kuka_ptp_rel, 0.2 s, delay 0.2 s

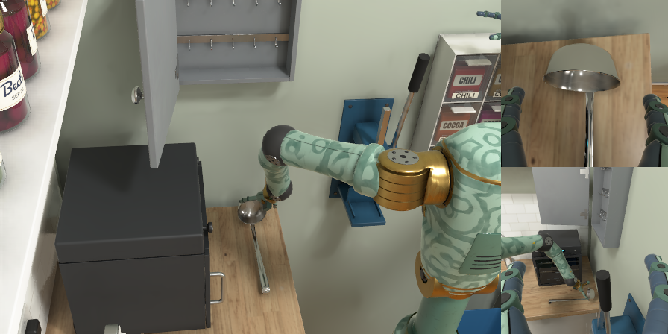R joints 65 32 -3 108 112 -80 76, 342 -100 1571, 13 99 -7, 99 -13 8, 83, tips 0 -50 96, 0 49 97. L joints 81 46 -148 77 12 -25 -164, 425 360 1003, 55 20 -81, -3 -97 -25, 83, tips 0 49 97, 0 -49 97. Torso joints 656. Camera -764 568 2128, 76 -12 -64, -12 -99 4

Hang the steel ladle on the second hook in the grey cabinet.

L: PTP_REL {A1 0.96, A2 5.00, A3 0.77, A4 4.03, A5 -2.49, A6 2.63, A7 0.80}
L: GRIP(60.8)
L: SET_thumb({thumb_x 0.0, thumb_y -4.2, thumb_z -0.6})
L: SET_index({index_x 0.0, index_y 1.1, index_z -0.4})
